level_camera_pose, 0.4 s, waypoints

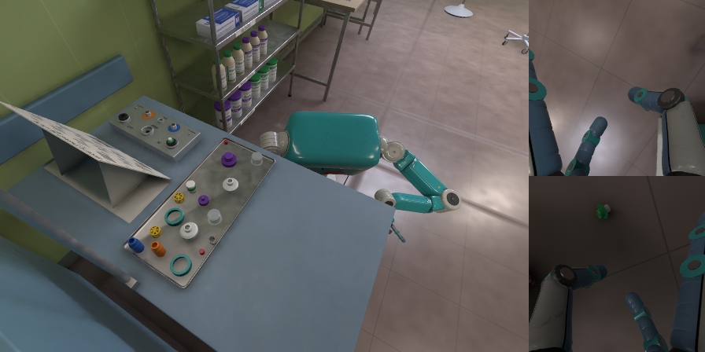R 27 1457 559, 1 100 -1, -99 1 15, 32, tips 0 -23 123, 92 0 112, 0 23 123, -93 0 112. L 605 1104 496, 28 92 -28, -76 3 -64, 36, tips 0 25 124, 96 0 108, 0 -24 123, -96 0 108. Base. Camera 1578, 3 81 59, 100 -3 0
R507864390501600499401501515032t500500500i500500500m500500500r500500500 L651776374528592472424503436036t500500500i500500500m500500500r500500500 B500500500

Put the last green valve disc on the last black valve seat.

R519869381501600498406501535032i504500496r496500497 Li499500500m500499500
